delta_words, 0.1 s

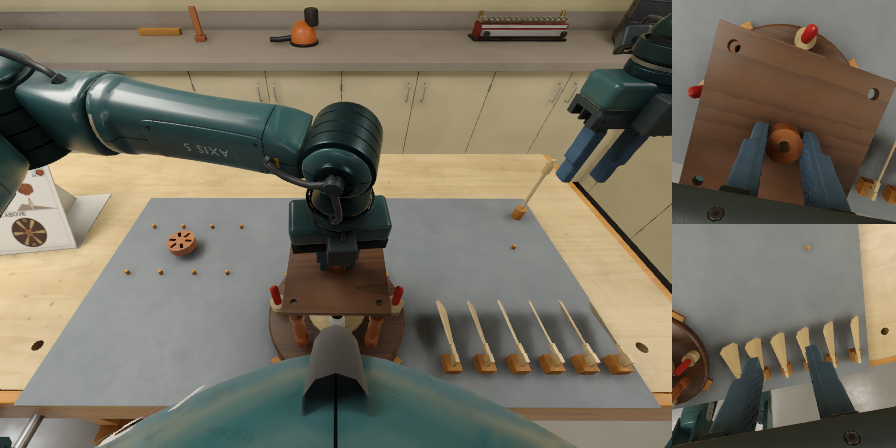R 333 232 312, 0 100 0, 100 0 -1, 36. L 1 339 243, -2 98 17, 100 1 9, 27. Base. Head 0 47. Camera 522, 0 73 68, 100 0 0

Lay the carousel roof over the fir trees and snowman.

R right 0 L down 8 tipaway 0 close 27
